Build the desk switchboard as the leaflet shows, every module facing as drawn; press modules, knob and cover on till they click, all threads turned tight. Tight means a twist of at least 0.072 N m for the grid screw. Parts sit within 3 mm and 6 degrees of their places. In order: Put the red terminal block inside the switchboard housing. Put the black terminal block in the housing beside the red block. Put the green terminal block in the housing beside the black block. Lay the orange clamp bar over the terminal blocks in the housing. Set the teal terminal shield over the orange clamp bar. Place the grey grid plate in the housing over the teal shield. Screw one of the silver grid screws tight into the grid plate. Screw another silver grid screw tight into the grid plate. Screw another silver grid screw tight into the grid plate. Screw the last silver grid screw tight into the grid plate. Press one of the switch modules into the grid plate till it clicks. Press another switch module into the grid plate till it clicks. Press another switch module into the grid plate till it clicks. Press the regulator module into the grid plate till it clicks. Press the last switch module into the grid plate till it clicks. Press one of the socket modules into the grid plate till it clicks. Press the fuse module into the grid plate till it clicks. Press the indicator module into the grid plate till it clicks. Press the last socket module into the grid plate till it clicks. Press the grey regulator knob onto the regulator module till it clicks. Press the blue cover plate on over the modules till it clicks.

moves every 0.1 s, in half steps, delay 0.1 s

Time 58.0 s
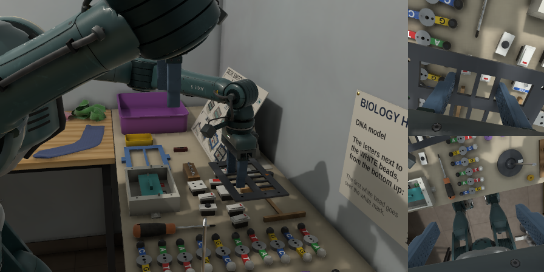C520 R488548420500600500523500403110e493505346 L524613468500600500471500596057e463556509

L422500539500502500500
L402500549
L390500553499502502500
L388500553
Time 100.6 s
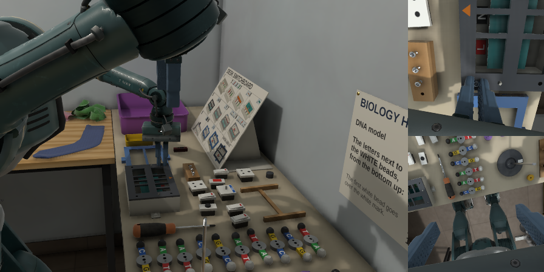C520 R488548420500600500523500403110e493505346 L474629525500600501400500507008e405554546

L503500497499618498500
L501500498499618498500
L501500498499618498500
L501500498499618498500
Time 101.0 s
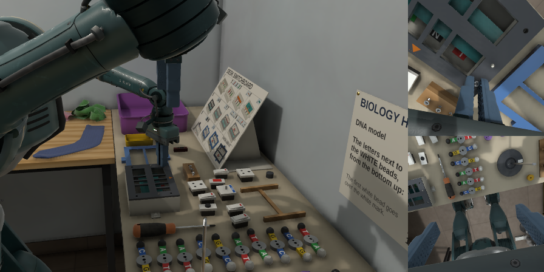C520 R488548420500600500523500403110e493505346 L474629525500600500443500582008e405554546

L501500498499610498500
L500500500500568500500
L500500500500524500500
hold
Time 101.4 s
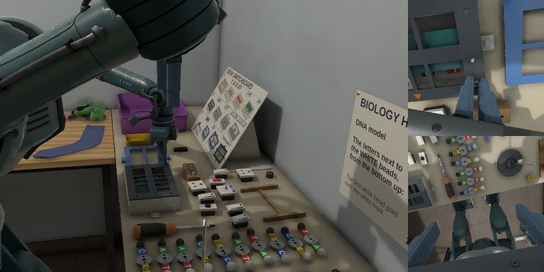C520 R488548420500600500523500403110e493505346 L474629524500600500513500599008e405554546

hold
L500500500500500500510
L500500500500500500507
hold
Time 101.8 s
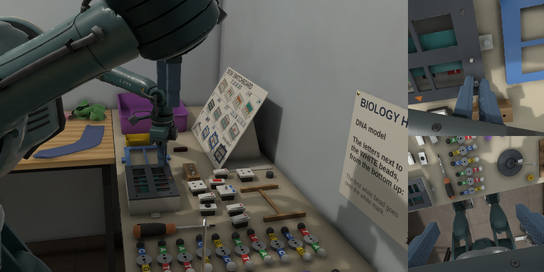C520 R488548420500600500523500403110e493505346 L474629524500600500515500599014e405554546

hold
L500502500500492500500
L500500500500452500500e502492501
L500500500500412500500
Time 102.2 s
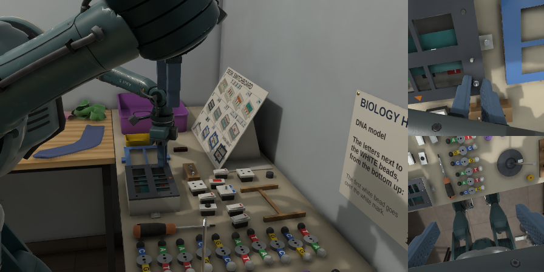C520 R488548420500600500523500403110e493505346 L474629524500600500513500599015e405554546

L500500500500394500500
L500502500498392501500
L500502500498392501500
L500500500500390500500
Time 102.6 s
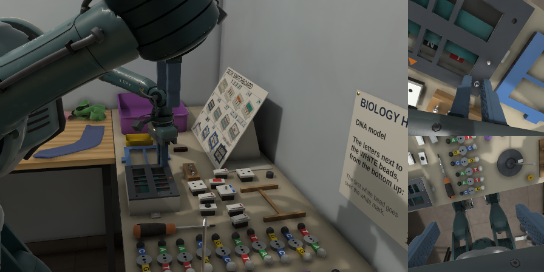C520 R488548420500600500523500403110e492505346 L474629524500600500443500582015e405553546

L500502500500390500500
L500502500500392500500
L500500500498392501500
L499500498498390501500
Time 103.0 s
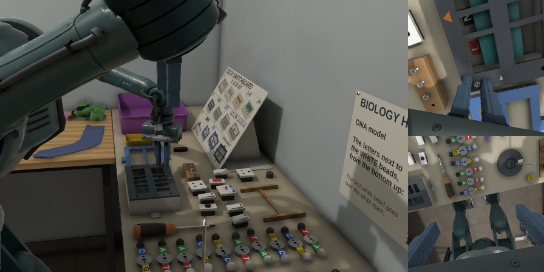C520 R488548420500600500523500403110e492505346 L474629524500600500401500513015e405554546

L500502500500390500500
L500500500500392500500e502498499
L499500498498392501500
L502500499500390500500
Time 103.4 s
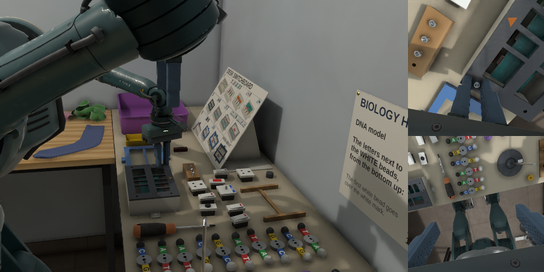C520 R488548420500600500523500403110e493505346 L474629524500600500424500435015e405555546

L500502500501390502500
L500500500498390501500
L500500500500390500500
L500502500500392500500
